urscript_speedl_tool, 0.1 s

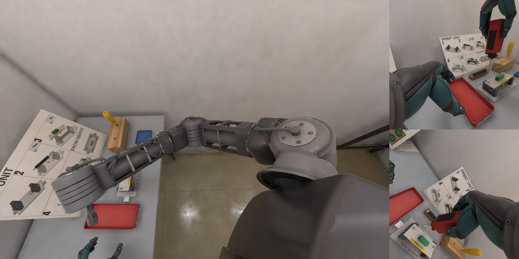R -353 505 77, -6 93 36, -99 -1 -15, 36, tips 16 20 124, 21 72 125, 4 70 125, -13 68 122. L -307 628 -116, -8 84 54, 96 22 -19, 72, tips 15 -3 124, 21 -90 125, 4 -90 125, -12 -91 122. Camera 1591, 0 88 48, 100 0 0

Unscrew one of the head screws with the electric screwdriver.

speedl(in_tool([0.038, -0.015, 0.040, 0.00, 0.00, 0.00]), a=5) # right
rq_move(198) # right
set_thumb([0.000, 0.000, 0.000]) # right
set_index([0.000, 0.000, 0.000]) # right
set_middle([0.000, 0.000, 0.000]) # right
set_ring([0.000, 0.000, 0.000]) # right
speedl(in_tool([0.000, 0.000, 0.000, 0.00, 0.00, 0.00]), a=5) # left
rq_move(65) # left
set_thumb([0.000, 0.000, 0.000]) # left
set_index([0.000, 0.000, 0.000]) # left
set_middle([0.000, 0.000, 0.000]) # left
set_ring([0.000, 0.000, 0.000]) # left
